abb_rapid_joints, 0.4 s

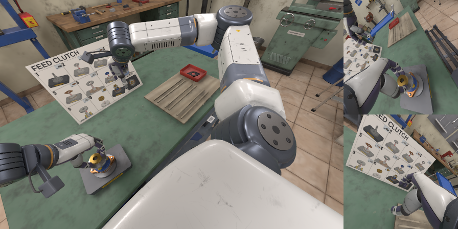R joints 109 58 -105 111 65 -71 69, 578 -268 193, 0 0 -100, 98 -19 0, 69, tips 15 5 124, 24 89 126, 6 89 125, -10 40 66, -22 39 60. L joints 129 17 -140 125 69 -7 46, 399 -7 114, 0 0 -100, -27 96 0, 28, tips 15 -24 124, 24 -67 126, 6 -68 125, -10 -43 56, -22 -42 51. Torso joints 704. Base. Camera 100 -57 549, 41 -47 -78, -75 -66 0
T_ROB_R: MoveAbsJ [108.6,57.9,-105.5,111.3,64.8,-71.2,69.4], vmax, fine, tool0;
T_ROB_R: g_MoveTo 68.8;
T_ROB_R: Set_thumb [15.1,4.9,124.5];
T_ROB_R: Set_index [23.6,88.6,125.5];
T_ROB_R: Set_middle [5.9,88.8,125.4];
T_ROB_R: Set_ring [-10.0,40.5,66.1];
T_ROB_R: Set_little [-21.5,38.7,59.8];
T_ROB_L: MoveAbsJ [129.4,17.3,-140.4,125.0,69.4,-7.3,45.7], vmax, fine, tool0;
T_ROB_L: g_MoveTo 28.4;
T_ROB_L: Set_thumb [14.9,-24.0,124.1];
T_ROB_L: Set_index [24.4,-66.8,125.6];
T_ROB_L: Set_middle [6.3,-68.0,125.1];
T_ROB_L: Set_ring [-10.1,-43.0,55.9];
T_ROB_L: Set_little [-21.8,-41.9,51.0];
Set_torso [704.1];
Set_base [0.0,0.0,0.0];

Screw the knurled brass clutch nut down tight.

T_ROB_R: MoveAbsJ [108.6,57.7,-105.5,111.2,64.8,-71.2,69.4], vmax, fine, tool0;
T_ROB_R: g_MoveTo 69.3;
T_ROB_R: Set_thumb [15.1,4.2,124.5];
T_ROB_R: Set_index [23.6,89.5,125.5];
T_ROB_R: Set_middle [5.9,89.7,125.4];
T_ROB_R: Set_ring [-10.0,40.5,66.2];
T_ROB_R: Set_little [-21.0,38.7,59.3];
T_ROB_L: MoveAbsJ [133.7,10.8,-147.0,122.4,48.3,5.2,64.6], vmax, fine, tool0;
T_ROB_L: g_MoveTo 13.7;
T_ROB_L: Set_thumb [16.6,-41.0,120.1];
T_ROB_L: Set_index [22.9,-57.9,123.3];
T_ROB_L: Set_middle [6.3,-60.7,122.9];
T_ROB_L: Set_ring [-10.2,-43.3,55.6];
T_ROB_L: Set_little [-21.2,-41.0,51.8];
Set_base [0.0,0.1,0.0];
